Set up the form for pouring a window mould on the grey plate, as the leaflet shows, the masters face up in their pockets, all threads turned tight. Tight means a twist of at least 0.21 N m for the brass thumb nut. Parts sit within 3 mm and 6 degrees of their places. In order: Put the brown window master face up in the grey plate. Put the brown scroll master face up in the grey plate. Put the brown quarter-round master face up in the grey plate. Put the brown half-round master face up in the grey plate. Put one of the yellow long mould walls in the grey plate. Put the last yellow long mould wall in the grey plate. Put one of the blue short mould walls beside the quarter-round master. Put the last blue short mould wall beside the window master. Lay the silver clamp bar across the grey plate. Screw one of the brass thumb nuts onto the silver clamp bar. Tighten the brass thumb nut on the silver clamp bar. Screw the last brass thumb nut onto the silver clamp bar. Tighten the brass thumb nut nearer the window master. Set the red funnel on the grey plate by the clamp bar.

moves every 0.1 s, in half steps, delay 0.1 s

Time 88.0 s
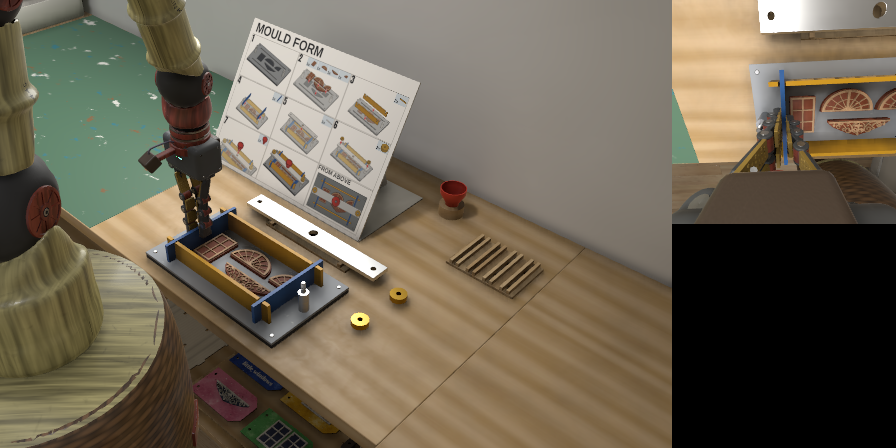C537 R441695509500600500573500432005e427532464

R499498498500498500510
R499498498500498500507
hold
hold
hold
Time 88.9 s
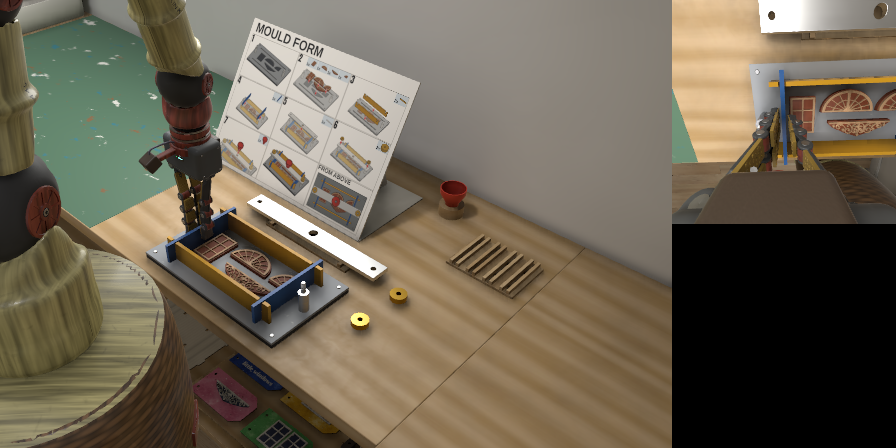C537 R441695509500600500574500432013e427533464

R497474499
R502452499500498500500
R508434498500492500540
R527424501500476500540
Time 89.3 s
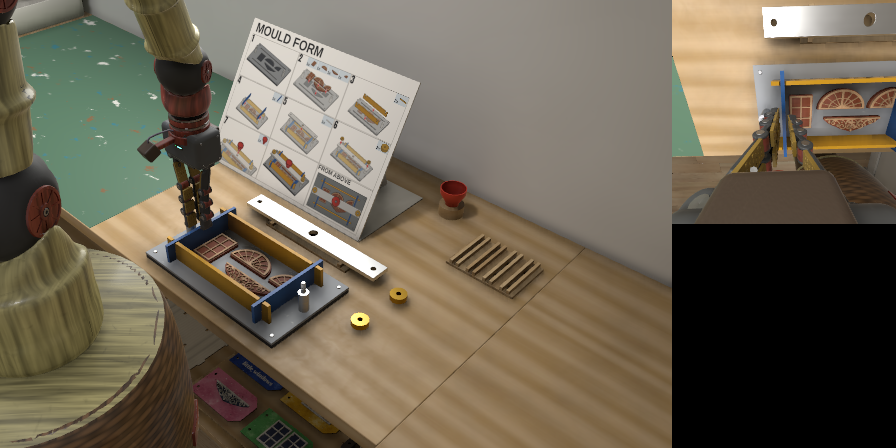C537 R441688509500600500575500434013e426529461

R546428503500456500540
R567444507500438500540
R580464507499426498540
R585480507499420498540
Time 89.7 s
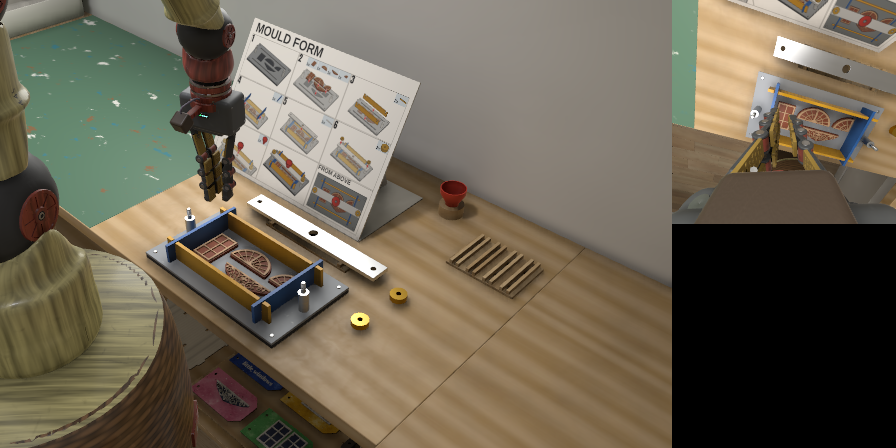C537 R453675510500600501594501465016e428522452

R584492506499418498500
R587500507499418498500
R587506507499420498500
R584520506502422499500
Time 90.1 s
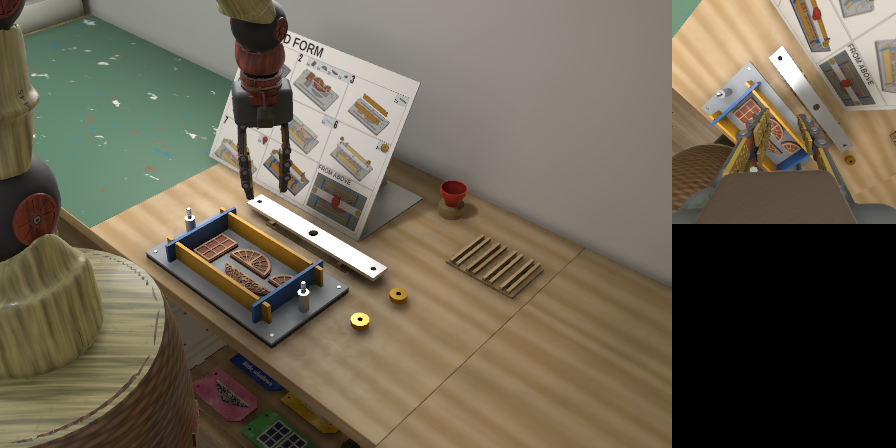C537 R472674512499600500597501526049e437524453

R578536506502426499500
R561554503501440497500
R541564503501458497500
R520554500501478497500
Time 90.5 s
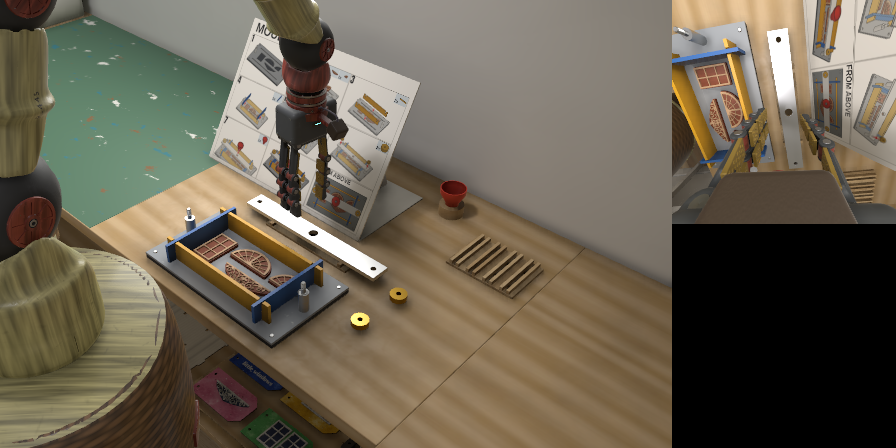C537 R488683513499600500573501568054e448532459

R504536498501492497500
R497516497
R497504497
hold
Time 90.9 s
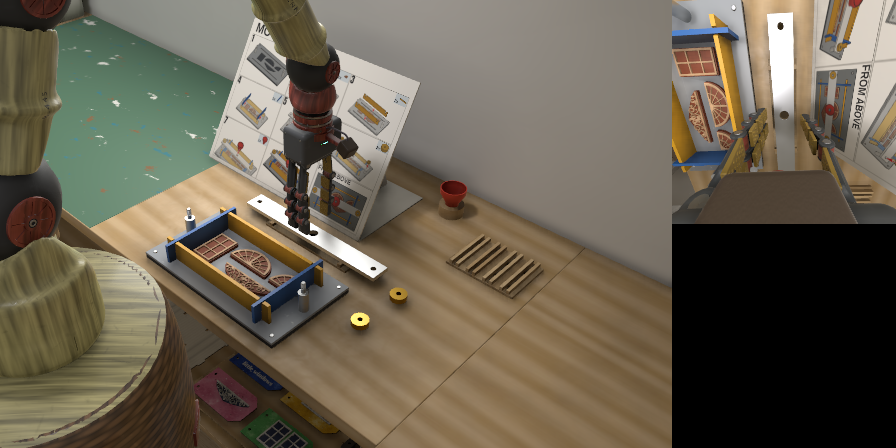C537 R489691513500600500568500573054e452538463

hold
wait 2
R499498498
hold
hold
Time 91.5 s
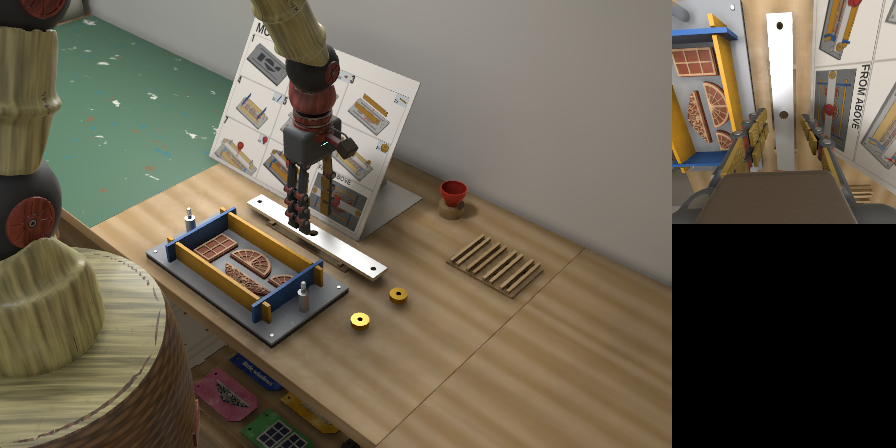C537 R490691514500600500568500573054e452538463

R497496499
hold
R499498498
R498506496
R499518494
R500526496
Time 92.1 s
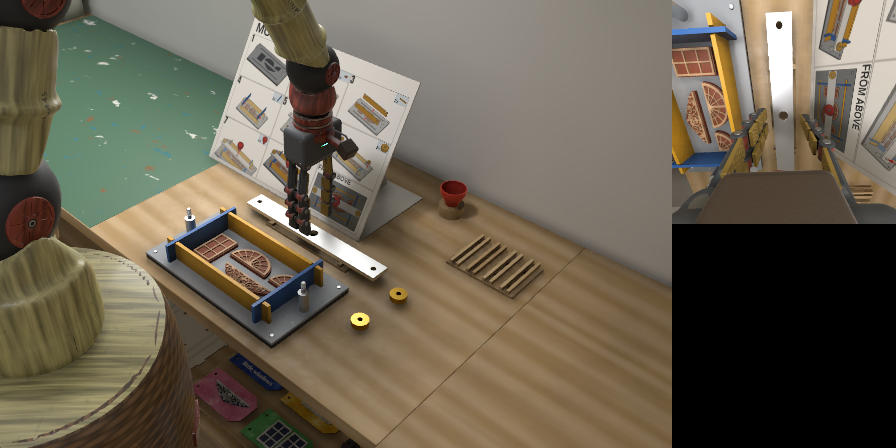C537 R490692514500600500568500573054e452538463

R498530496
R498524496
R498514496502500499476
R499506498
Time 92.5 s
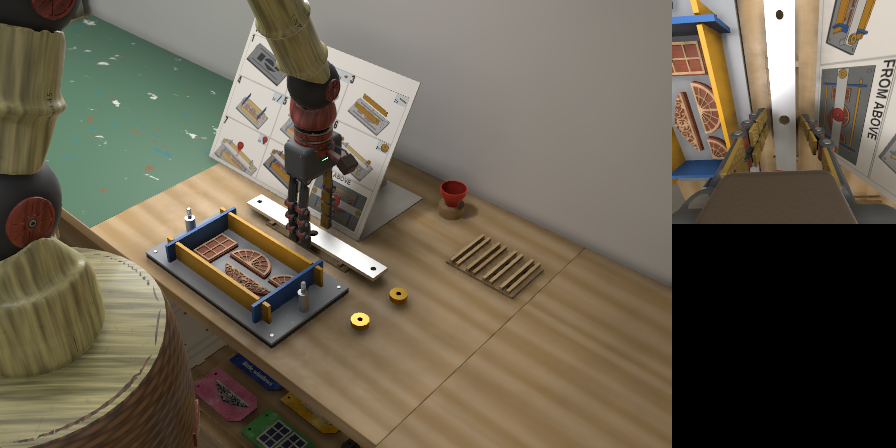C537 R490698513500600500568500573054e455542466

R497502497500500500500
hold
hold
hold
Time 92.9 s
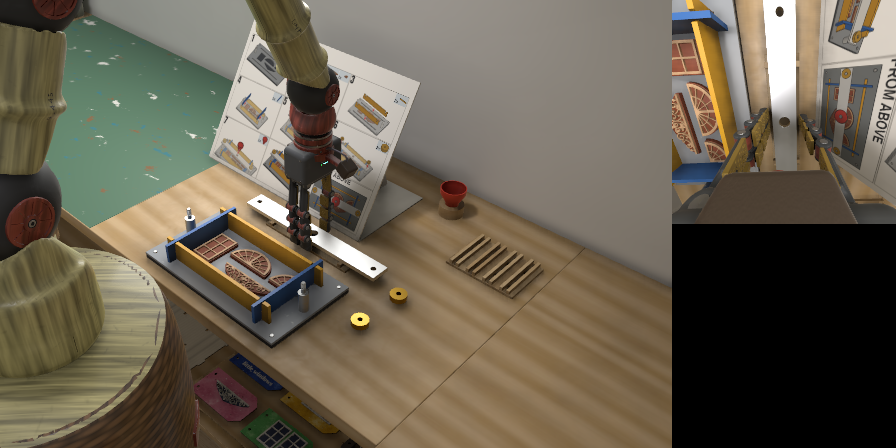C537 R490700513500600500568500573044e455543466

R499496498
hold
hold
R498488496500500500490
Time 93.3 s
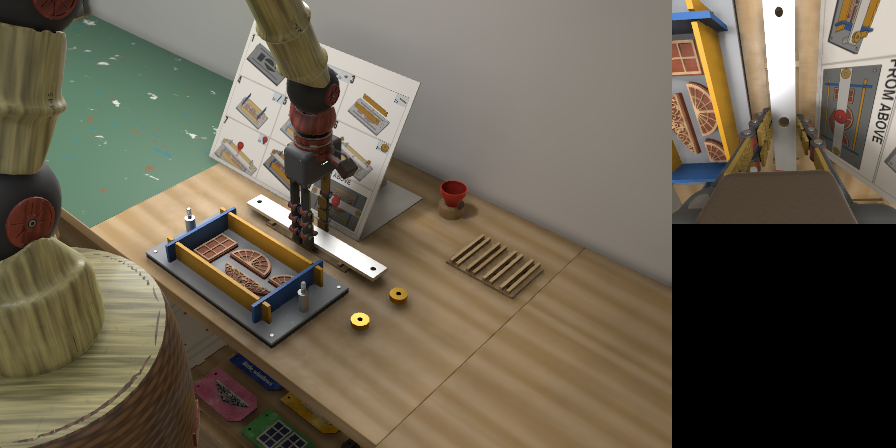C537 R490700513500600500568500573037e455543466

R495474494
R486450489
R476426482
R463416473
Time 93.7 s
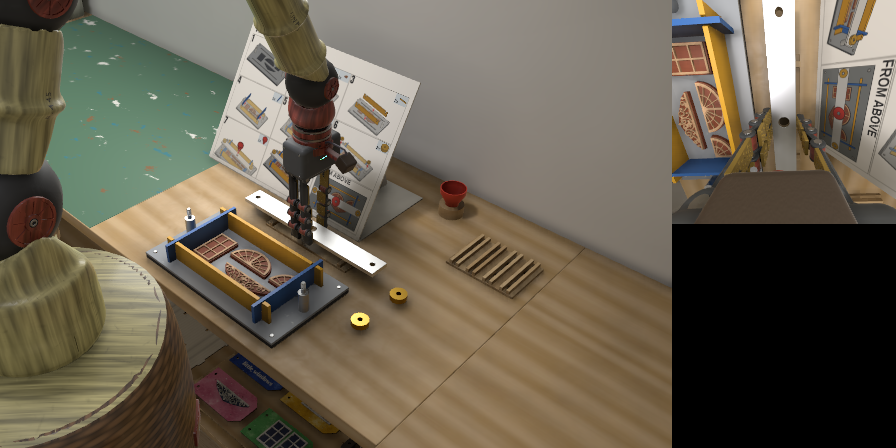C537 R489695512500600500568500573037e453539463

R452420463
R441444452
R430468444
R423492438
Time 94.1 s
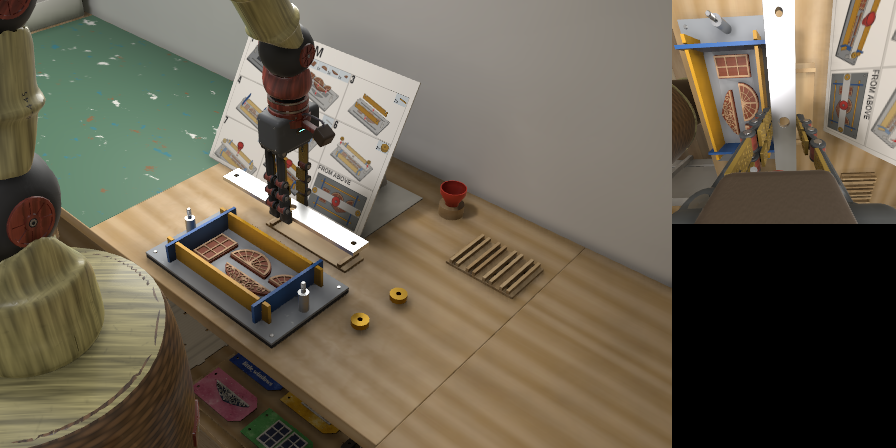C537 R479680505500600501568499573037e443527452

R424506440
R438516451
R458520466
R479516483
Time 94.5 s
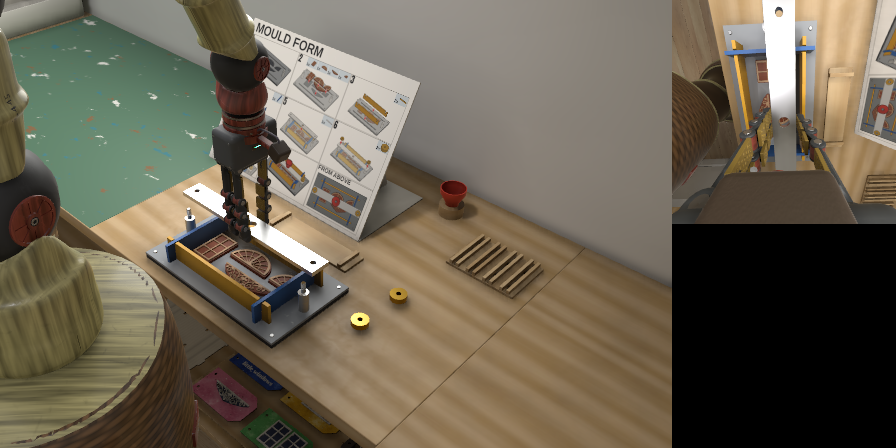C537 R463681493500600500568499573037e435523446

R492510493
hold
hold
hold
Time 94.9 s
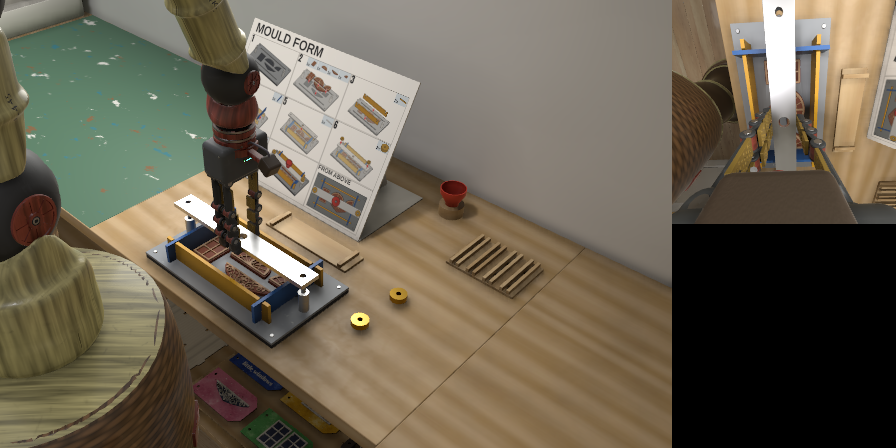C537 R461684491499600500568500573037e435524447

hold
R499500498
R499506498
R499510498
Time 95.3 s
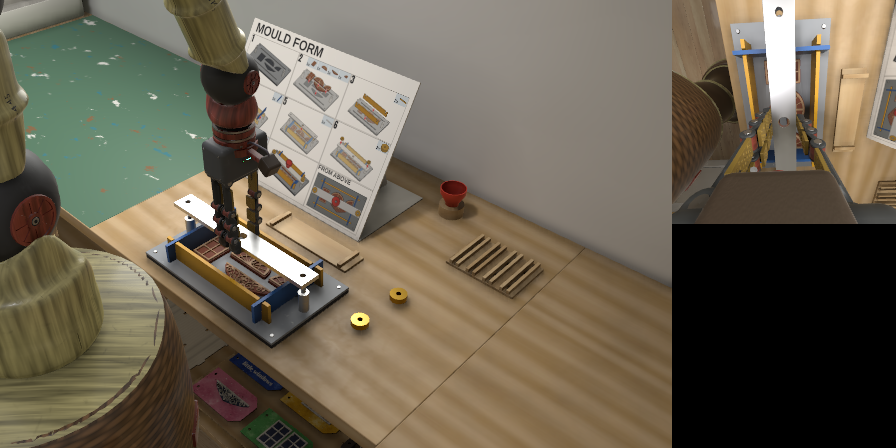C537 R461685491500600500568500573037e435524447

R499512498
R498514496
R498514496
R498514496
